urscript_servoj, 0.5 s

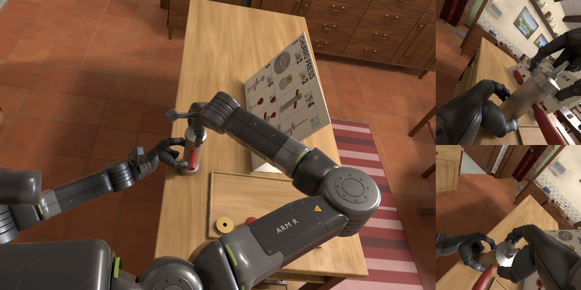R joints 112 71 -116 114 67 -55 48, 473 -328 173, 0 0 -100, 100 6 0, 52, tips 15 13 124, 24 79 125, 5 80 125, -10 43 56, -22 41 51. L joints 43 -12 -70 55 -5 -6 123, 476 -323 65, -8 -97 -23, -100 9 0, 43, tips 14 -17 124, 25 -75 126, 6 -75 126, -10 -43 56, -22 -42 51. Torso joints 341. Base. Camera -114 -191 888, 59 -21 -78, -12 -98 17
servoj([1.9607, 1.2461, -2.0239, 1.9908, 1.1774, -0.9545, 0.8341]) # right
rq_move(117) # right
set_thumb([0.015, 0.013, 0.124]) # right
set_index([0.024, 0.079, 0.125]) # right
set_middle([0.005, 0.080, 0.125]) # right
set_ring([-0.010, 0.043, 0.056]) # right
set_little([-0.022, 0.041, 0.051]) # right
servoj([0.7548, -0.2094, -1.2161, 0.9598, -0.0884, -0.1024, 2.1525]) # left
rq_move(141) # left
set_thumb([0.014, -0.017, 0.124]) # left
set_index([0.025, -0.075, 0.126]) # left
set_middle([0.006, -0.075, 0.126]) # left
set_ring([-0.010, -0.043, 0.056]) # left
set_little([-0.022, -0.042, 0.051]) # left
set_torso([0.341])
set_base([0.000, 0.000, 0.0000])

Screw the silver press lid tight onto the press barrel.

servoj([1.8770, 0.9485, -1.9498, 1.9430, 1.0774, -1.6236, 1.9529]) # right
rq_move(155) # right
set_thumb([0.017, 0.037, 0.120]) # right
set_index([0.022, 0.066, 0.123]) # right
set_middle([0.006, 0.066, 0.122]) # right
set_ring([-0.011, 0.043, 0.056]) # right
servoj([0.7557, -0.2068, -1.2148, 0.9661, -0.0882, -0.1063, 2.1532]) # left
rq_move(180) # left
set_thumb([0.019, -0.063, 0.106]) # left
set_index([0.022, -0.050, 0.119]) # left
set_middle([0.005, -0.052, 0.117]) # left
set_ring([-0.010, -0.042, 0.056]) # left
set_little([-0.021, -0.041, 0.052]) # left
set_torso([0.339])
set_base([0.000, 0.000, 0.0001])
